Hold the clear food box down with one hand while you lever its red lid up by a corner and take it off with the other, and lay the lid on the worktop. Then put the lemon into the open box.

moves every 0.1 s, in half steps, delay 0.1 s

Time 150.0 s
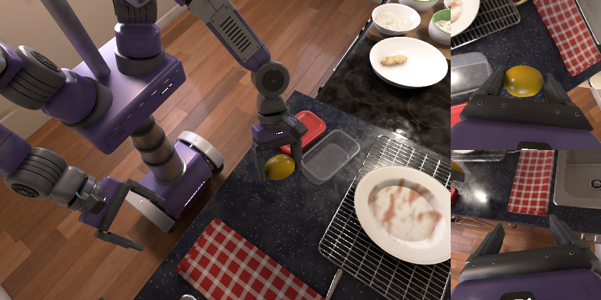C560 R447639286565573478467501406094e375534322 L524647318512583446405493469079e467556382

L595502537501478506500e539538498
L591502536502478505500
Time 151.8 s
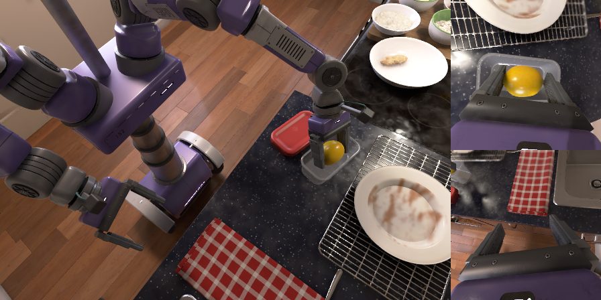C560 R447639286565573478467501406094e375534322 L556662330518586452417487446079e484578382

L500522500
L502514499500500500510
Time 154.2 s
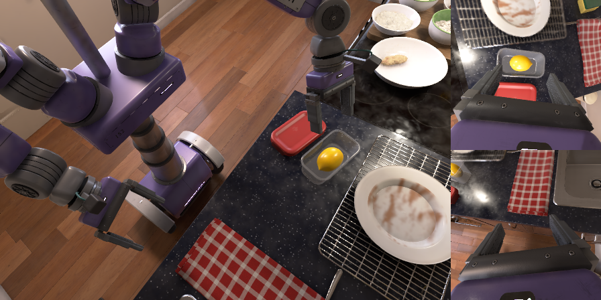C560 R447639286565573478467501406094e375534322 L552633341518586451417487447093e475556390

L500500500
hold
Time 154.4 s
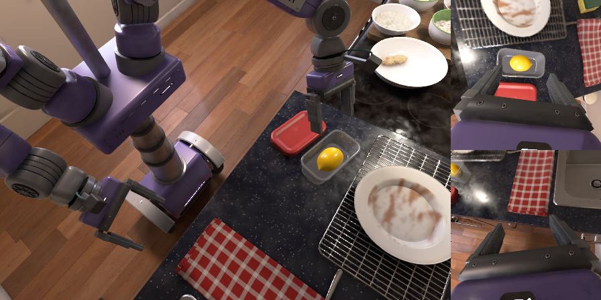C560 R447639286565573478467501406094e375534322 L552633341518586451417487447093e475556390

hold
hold
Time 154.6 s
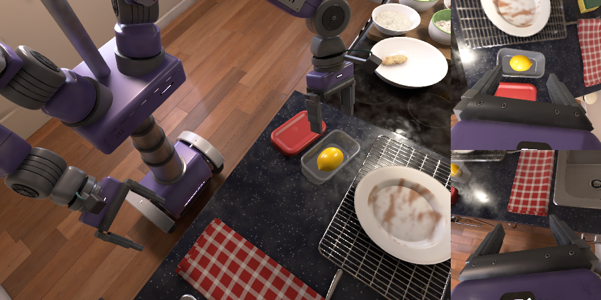C560 R447639286565573478467501406094e375534322 L552633341518586452417487447093e475556390

hold
hold
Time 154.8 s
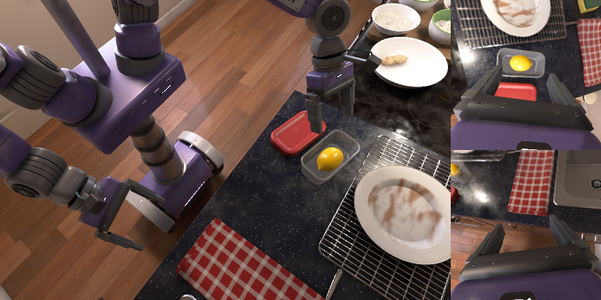C560 R447639286565573478467501406094e375534322 L552633341518586451417487447093e475556390

hold
hold
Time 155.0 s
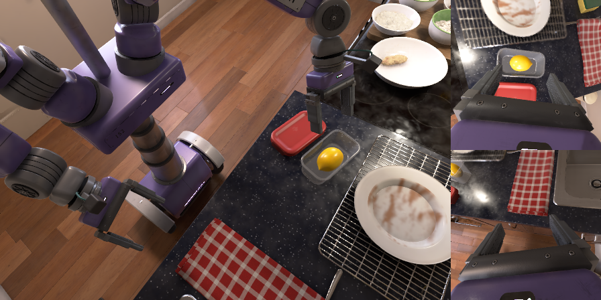C560 R447639286565573478467501406094e375534322 L552633341518586451417487447093e475556390

done
